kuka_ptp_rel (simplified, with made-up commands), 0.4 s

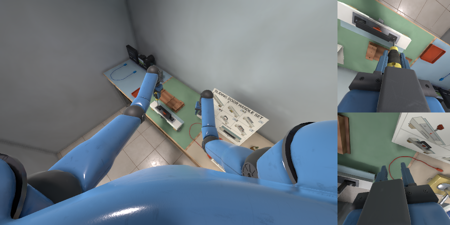R joints 10 18 80 0 -99 9, 541 -300 893, 0 0 -100, -33 -94 0, 40. L joints -17 50 45 0 -95 162, 673 29 998, 0 0 -100, 57 82 0, 33. Torso joints 774. Base. Camera 98 -7 1684, 51 -5 -86, -10 -100 0

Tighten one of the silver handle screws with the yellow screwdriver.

R: PTP_REL {A1 -0.05, A2 0.17, A3 -0.32, A4 -0.03, A5 0.10, A6 0.05}
L: PTP_REL {A1 -0.04, A2 0.06, A3 -1.15, A4 -0.01, A5 1.09, A6 -34.28}
L: GRIP(22.7)
